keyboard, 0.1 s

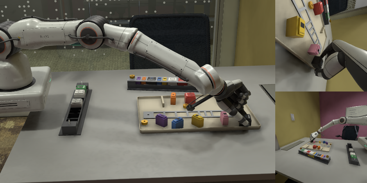R 390 700 1291, 67 74 -9, 14 0 99, 35, tips 21 27 176, 21 106 178, 9 62 105, -14 57 93, -31 55 84. Base. Camera 741, -1 41 91, 100 2 0

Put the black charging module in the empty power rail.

> x6 thumb 0 2 0 index 0 -2 0
